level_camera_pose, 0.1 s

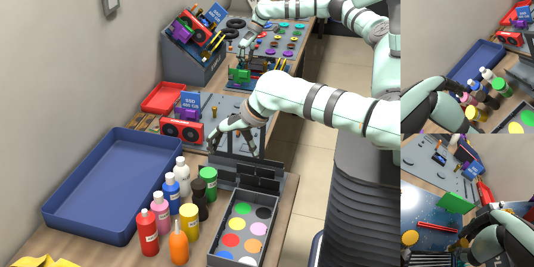R 156 777 1576, 1 100 0, -82 1 -58, 14, tips 13 25 104, 20 50 105, 6 52 105. L 54 608 772, 6 100 -2, 94 -6 -33, 81, tips 13 10 103, 18 -89 104, 3 -90 105. Base. Camera 841, -2 58 81, 100 4 0
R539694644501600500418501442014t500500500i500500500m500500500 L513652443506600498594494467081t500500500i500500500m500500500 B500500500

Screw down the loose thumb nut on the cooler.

R539694644501600500402501483000t501516495i499495498m499493497 L514652443506600498594494467081
